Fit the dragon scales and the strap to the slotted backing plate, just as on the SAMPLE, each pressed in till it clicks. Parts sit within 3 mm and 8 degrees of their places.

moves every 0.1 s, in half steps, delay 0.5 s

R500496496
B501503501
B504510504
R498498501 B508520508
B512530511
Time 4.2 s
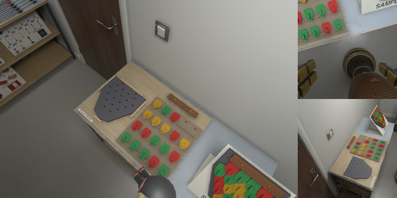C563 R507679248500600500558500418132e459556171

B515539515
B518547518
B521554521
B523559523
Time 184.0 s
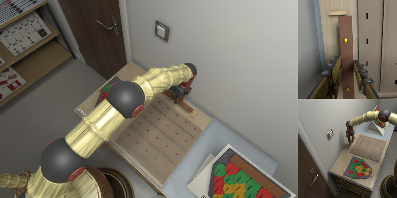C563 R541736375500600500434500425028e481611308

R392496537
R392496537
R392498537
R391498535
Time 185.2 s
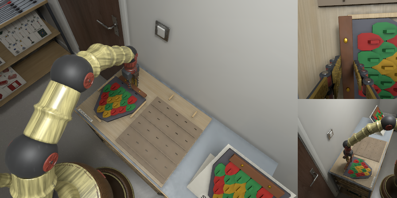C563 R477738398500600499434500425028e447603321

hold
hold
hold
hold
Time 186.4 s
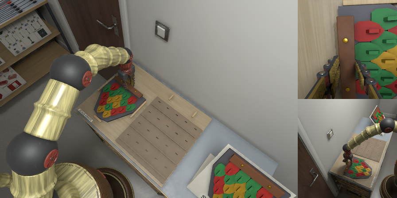C563 R475742400500600500434500425035e446605323

R501508496
R499508498
R499508498
R499508496
R498512494
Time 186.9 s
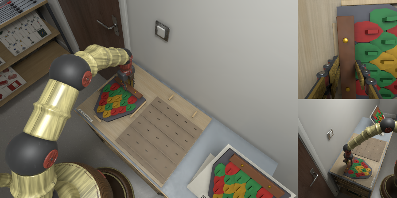C563 R474743398500600500434500425035e446605323

R498514494
R498520494
R498524494
R498528494
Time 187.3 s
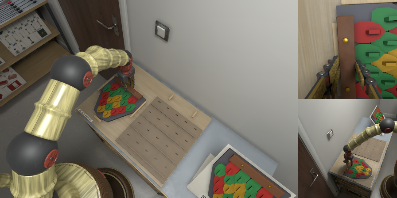C563 R474745399501600501434501425035e446606323

hold
hold
R499514496
R499504496498500501512
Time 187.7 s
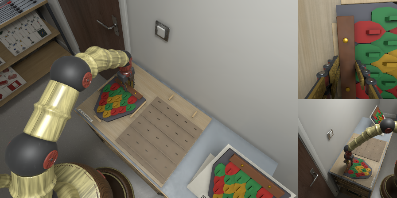C563 R474745398501600501434501425035e446607324

R499500496
R499498496
hold
hold
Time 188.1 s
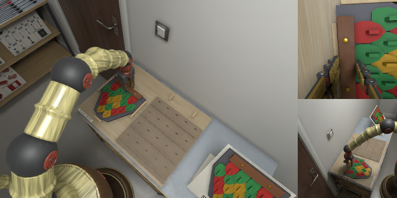C563 R474745398500600500434500425035e446607324

hold
hold
hold
hold
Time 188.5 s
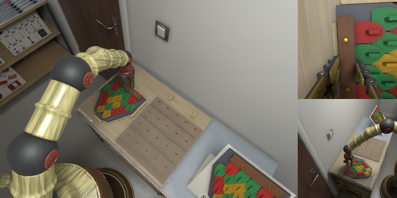C563 R474745398500600500434500425036e446607324

hold
hold
R501486497
R499472498500500500532
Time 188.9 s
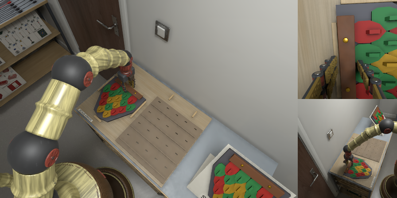C563 R474746398500600499434499425047e446607324

R499448496
R494432489
R485416480
R475412468
R469420464
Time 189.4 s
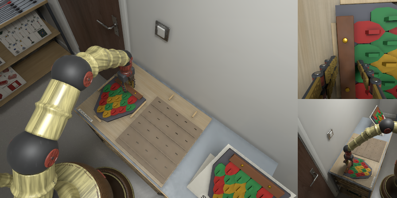C563 R474743398500600499434499425047e446605323

R469436462
R478458469
R487474479
R494488489
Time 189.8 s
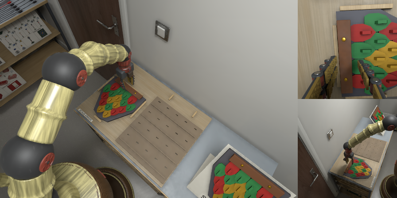C563 R471728395500600500434500425057e442594316

hold
hold
hold
R499496496
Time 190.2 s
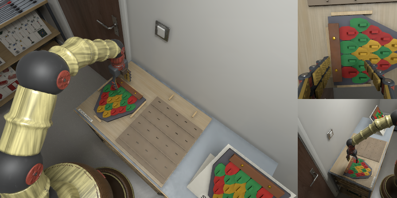C563 R466718389500600500434500425079e439586309

hold
hold
hold
hold
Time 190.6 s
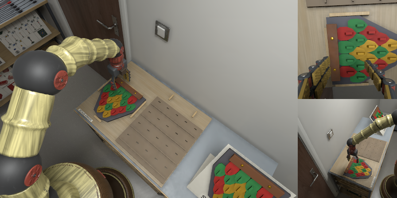C563 R466718389500600499434499425079e439586309

hold
hold
hold
hold
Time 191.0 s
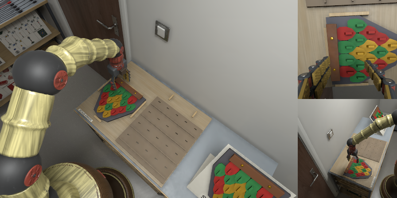C563 R466718389500600499434499425079e438586309

hold
hold
hold
hold
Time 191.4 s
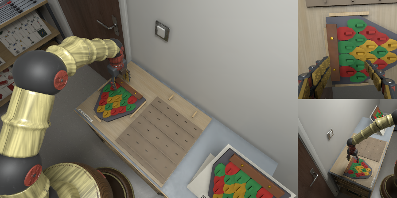C563 R466718389500600499434499425079e438586309

done
